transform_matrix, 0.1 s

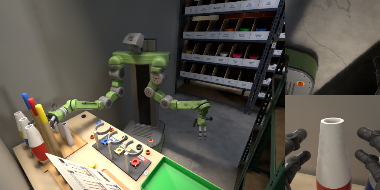R 798 -333 848, 100 -10 0, -10 -100 0, 69, tips 18 -42 147, 18 42 147, -18 42 146, -18 -42 146. L 187 561 513, 0 0 -100, 94 33 0, 126, tips 18 74 147, 18 -74 147, -18 -74 147, -18 74 147. Base. Camera 1194 445 1341, -84 -30 -45, -32 95 -5
right matrix: -0.002 -0.095 0.995 0.798 0.001 -0.995 -0.095 -0.333 1.000 0.001 0.002 0.848; gripper: 0.069; thumb: 0.018 -0.042 0.147; index: 0.018 0.042 0.147; middle: -0.018 0.042 0.146; ring: -0.018 -0.042 0.146
left matrix: -0.327 0.945 0.002 0.187 0.945 0.327 -0.004 0.561 -0.004 0.001 -1.000 0.513; gripper: 0.126; thumb: 0.018 0.074 0.147; index: 0.018 -0.074 0.147; middle: -0.018 -0.074 0.147; ring: -0.018 0.074 0.147
base: 0.000 0.000 0.000

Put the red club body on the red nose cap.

right matrix: -0.006 -0.099 0.995 0.816 0.001 -0.995 -0.099 -0.334 1.000 0.000 0.006 0.836; gripper: 0.063; thumb: 0.018 -0.039 0.147; index: 0.018 0.037 0.147; middle: -0.018 0.037 0.146; ring: -0.018 -0.037 0.146
left matrix: -0.327 0.945 0.003 0.187 0.945 0.327 -0.004 0.561 -0.004 0.001 -1.000 0.513
